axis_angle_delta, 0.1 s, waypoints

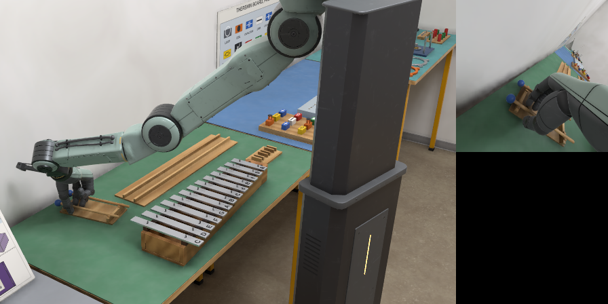R 656 266 31, 1 -3 -100, 44 -90 3, 23, tips 19 35 149, 31 77 150, 8 77 150, -13 48 80. Base. Camera -778 1049 994, 64 -63 -44, -69 -72 3

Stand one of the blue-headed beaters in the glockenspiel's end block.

position: 0.0 0.0 0.0; rotation: -0.02 0.83 -0.55 0.2; gripper: 1.6; thumb: 0.0 0.4 0.0; index: 0.0 -0.4 0.0; middle: 0.0 -0.6 -0.1; ring: 0.0 0.1 0.0
base: 0.0 0.0 0.1
